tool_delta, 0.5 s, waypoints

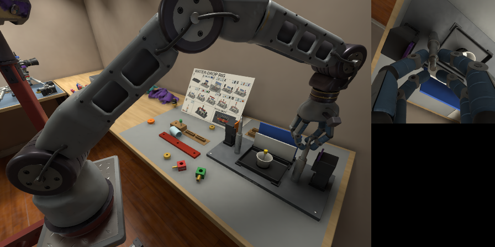R 364 352 430, 1 100 0, -99 1 16, 12, tips 19 -13 147, 18 15 147, -18 12 147, -18 -13 146. Base. Camera 1291, -3 52 86, 100 6 0

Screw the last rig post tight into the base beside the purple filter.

R500501500500500490491t500507496i500490495m500482495r500516495 B500500500
